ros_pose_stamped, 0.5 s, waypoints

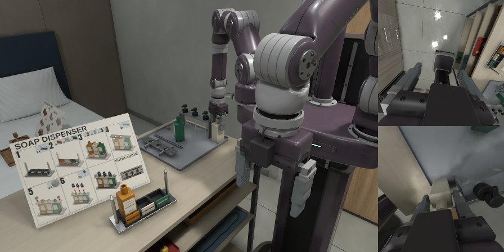R -90 -472 97, 0 0 -100, -18 -98 0, 59. L 466 122 384, 0 0 -100, 0 -100 0, 94. Base. Camera 795 290 692, -60 -66 -45, -73 69 -4
right_pose: {position: {x: -0.0904, y: -0.4725, z: 0.0975}, orientation: {x: -0.996, y: 0.090, z: -0.001, w: 0.001}}
right_gripper: {position: 0.0588}
left_pose: {position: {x: 0.4662, y: 0.1224, z: 0.3839}, orientation: {x: -1.000, y: 0.000, z: 0.001, w: 0.000}}
left_gripper: {position: 0.0940}
base: {forward: 0.0000, left: 0.0000, turn_left: 0.000}

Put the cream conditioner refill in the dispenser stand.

right_pose: {position: {x: -0.0912, y: -0.4729, z: 0.0984}, orientation: {x: -0.996, y: 0.090, z: 0.000, w: 0.003}}
right_gripper: {position: 0.0378}
left_pose: {position: {x: 0.4661, y: 0.1221, z: 0.3840}, orientation: {x: -1.000, y: 0.000, z: 0.001, w: 0.000}}
base: {forward: 0.0000, left: -0.0001, turn_left: 0.000}
